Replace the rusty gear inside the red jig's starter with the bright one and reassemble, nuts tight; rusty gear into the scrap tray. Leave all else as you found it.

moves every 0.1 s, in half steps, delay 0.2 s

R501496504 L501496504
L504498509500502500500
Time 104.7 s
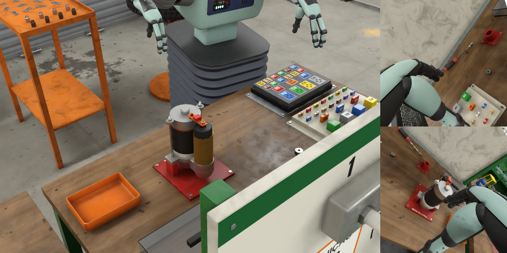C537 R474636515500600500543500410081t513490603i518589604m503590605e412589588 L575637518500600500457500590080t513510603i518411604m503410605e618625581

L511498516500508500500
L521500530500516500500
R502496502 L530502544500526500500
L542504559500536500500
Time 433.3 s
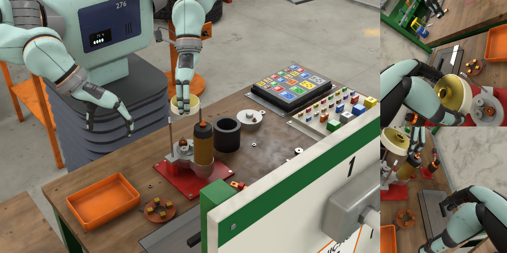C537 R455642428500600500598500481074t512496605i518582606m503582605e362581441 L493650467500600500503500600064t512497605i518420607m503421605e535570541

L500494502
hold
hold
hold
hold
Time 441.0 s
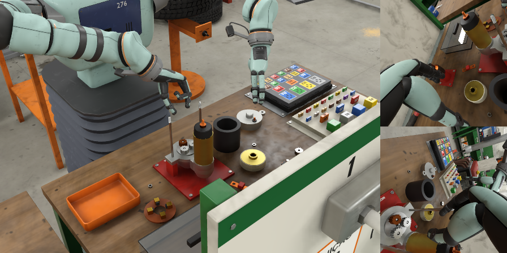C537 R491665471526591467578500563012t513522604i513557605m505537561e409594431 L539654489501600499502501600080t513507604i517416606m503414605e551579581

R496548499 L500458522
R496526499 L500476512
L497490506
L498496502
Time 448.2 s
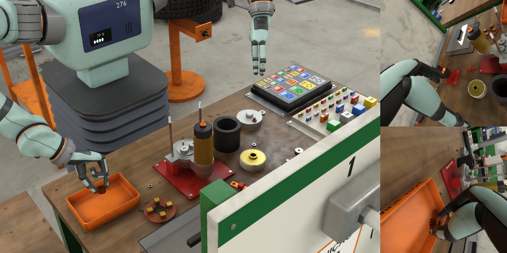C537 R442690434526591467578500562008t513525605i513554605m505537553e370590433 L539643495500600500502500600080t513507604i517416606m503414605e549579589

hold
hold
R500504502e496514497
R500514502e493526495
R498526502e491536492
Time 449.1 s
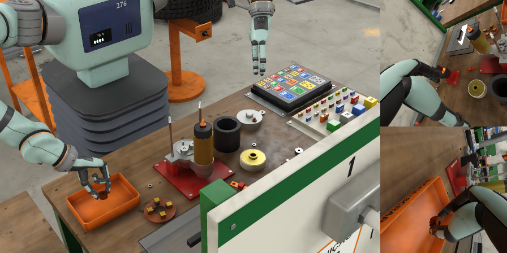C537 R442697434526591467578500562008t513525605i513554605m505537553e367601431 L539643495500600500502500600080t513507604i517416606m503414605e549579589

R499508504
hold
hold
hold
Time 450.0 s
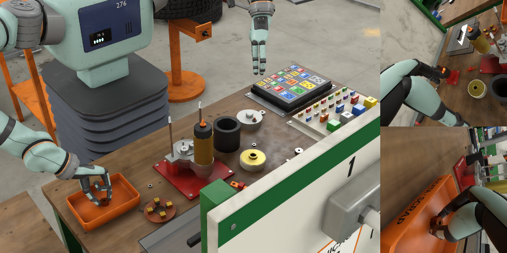C537 R442701434526591467578500562008t513525605i513554605m505537553e366605431 L539643495500600500502500600074t513508604i517415605m503428604e549579589

Li498496499m500509477
Lt500501500
Lm500501495
hold
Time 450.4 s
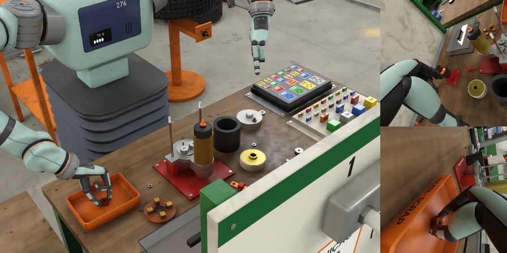C537 R442701434526591467578500562008t513525605i513554605m505537553e366605431 L539643495500600500502500600060t513510603i514412604m505463566e549579589

hold
Rt500506498i501493498
Rt500502499i500497499
Rt500499500i500501500
Rt500499500i500502500
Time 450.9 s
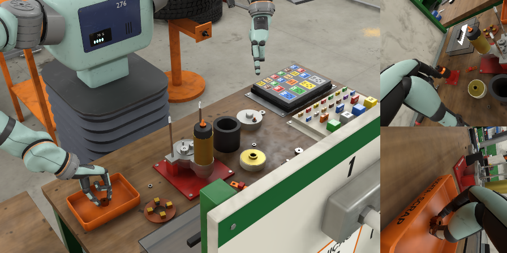C537 R442701434526591467578500562008t513525605i513554605m505537553e366605431 L539643495500600500502500600060t513511603i513411604m505464563e549579589

Rt500499500i500502500
Rt500498500i500502500
Rt500497500i500503500
Ri500502500m500499502
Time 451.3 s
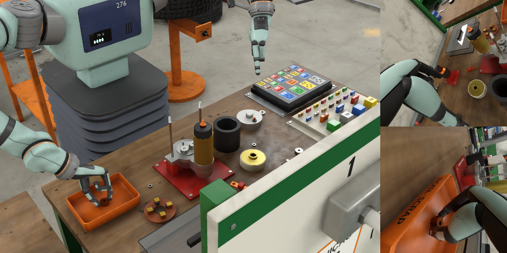C537 R442701434526591467578500562012t512523605i513556605m505537553e366605431 L539643495500600500502500600060t513511603i513411604m505464563e549579589

Ri500501500m500500505 L500498502t500498501i499507502
R500494502m500500505 L504508499500502498500t500493501i499512501
R500488502m500500505 L511520494499502496500t500489501i500515501
R500476502m500500504 L523540488500502490500t500488501i500511500
R500464502m500500504 L534560480499502484500i500511500
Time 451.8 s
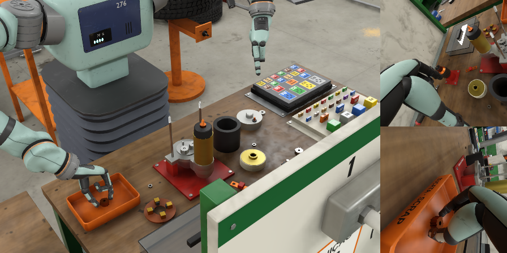C537 R442701434526591467578500562014t512521605i513558605m505537557e366604431 L540644495501600500503500600053t512508604i512420606m505464563e550579587

R502448500502504500500m500500503 L543576476497504481500t500493499i500512500
R506438499504508503500 L546582474498504479500t500496498i500512500
R508444501505512505500 L536566480499504484500t500493499i500505500e511522451
R508458500505514505500 L523542488498502487500t500490500i500504500
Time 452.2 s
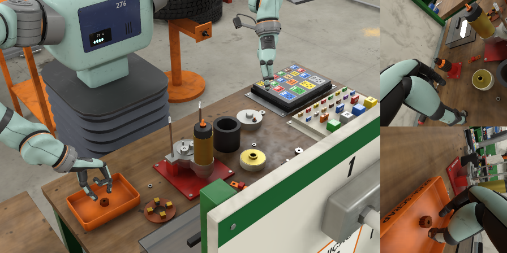C537 R442692433526591467579499561014t512521605i513558605m505537561e368593433 L549659490513599499505500600034t513496605i513434606m505464563e553584578

R506464499506514503500 L516530491498500489500t500489500
R506466499506514503500 L514528492500502492500t500499500i500504499
R509466496504514503500 L516528493500502492500t500495499i501509498m500500499
R511462496507516503500e490492510 L518532489498502491500t500498500i500501500m500499500
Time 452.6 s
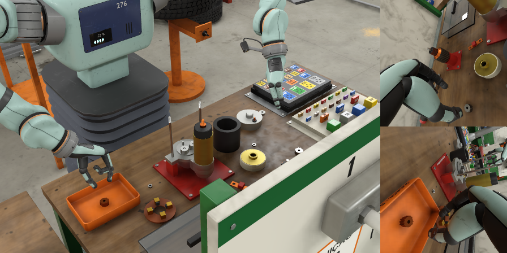C537 R444683433519593469585500552014t512521605i513558605m505537562e369586435 L554669486522598499507500600021t513486605i513439606m505464562e554588572

R519434496517532507500e481484515 L532554482498502487500t500495500
R528406493525548509500e480476519 L541574475497504481500i500499500
R532394490527556507500e483482517 L545580476498504479500t501491498i501508498m500500498
R531394488528556505500e487484514 L541572479497502481500t500499500i500501500m500501500
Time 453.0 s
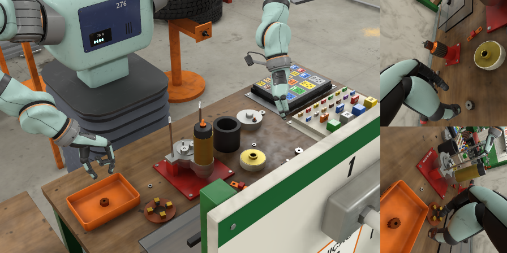C537 R447671431509596475594500534014t512521605i513558605m505537562e365582439 L560680483530596498509500600018t513483604i513441605m505463562e557597566

R527400487526552501500e490492508 L529552485497502485500i500497501m500500501
R524412490523546498500e497492506 L518530491498502489500i499494501
R516436493516534499500 L507512497
R509460498510520500500
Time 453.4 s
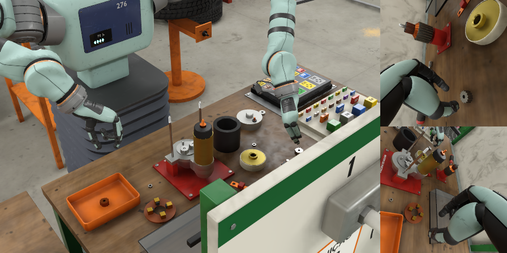C537 R454650429500600493600500494014t512521605i513558605m505537562e362579441 L569693478541591496511500599014t513480604i513443605m505464562e558609561

R504480499504510499500
hold
hold
R498498502
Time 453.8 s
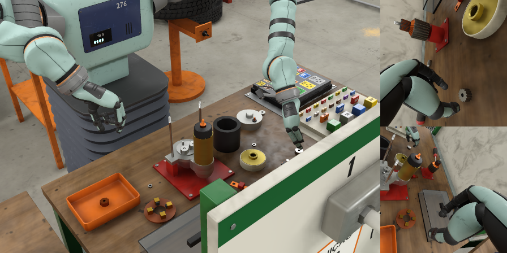C537 R456642428500600500598500480014t512521605i513558605m505537562e363577442 L569695478542591495511500599017t513481604i513440605m505463563e558609561

L500498502
L500502502
L498508502
L498516502
L498522502
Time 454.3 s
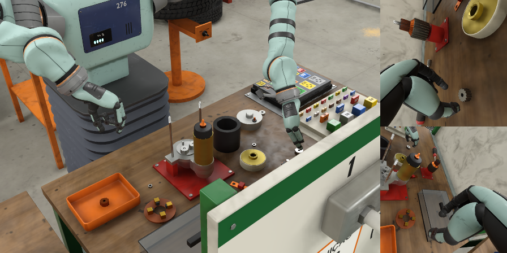C537 R456643428500600500598500481014t512521605i513558605m505537562e363577442 L569695478542591495511500599017t513481604i513440605m505463563e558610561

L498522502
L498520502
L500512502
L500504502
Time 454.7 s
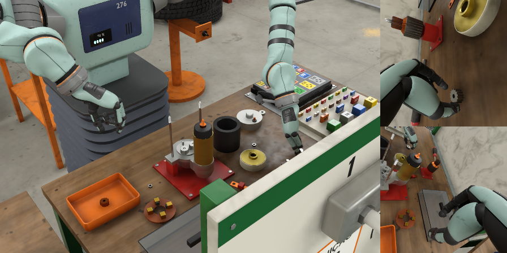C537 R456643428500600500598500481014t512521605i513558605m505537562e363577442 L569700478542591495511500599017t513481604i513440605m505463563e558615560

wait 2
Lt500497500i500502500
Lt500495500i500504500
Lt500495500
Lt500495500i500504500
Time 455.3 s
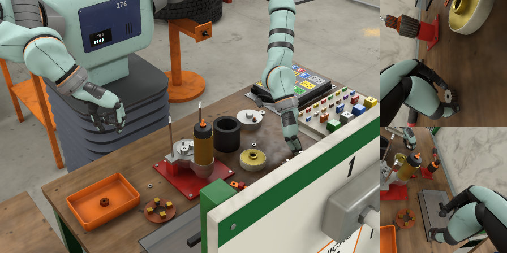C537 R456643428500600500598500481014t512521605i513558605m505537562e363577442 L569702478542591495511500599015t513480604i513441605m505463563e558616560

Lt500496500i500504500
Lt500496500i500504500
Lt500499500i500501500
Lt500495498i500505498m500500498
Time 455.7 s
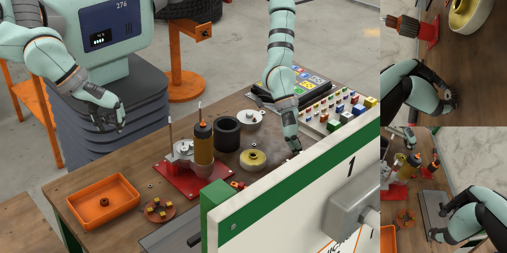C537 R456643428500600500598500481014t512521605i513558605m505537562e363577442 L569702478542591495511500599009t513475605i513445605m505463563e558616560

Lt500493498i501508498m500500497
hold
Lt500492498i501508498m500500497
Lt501492498m500500497
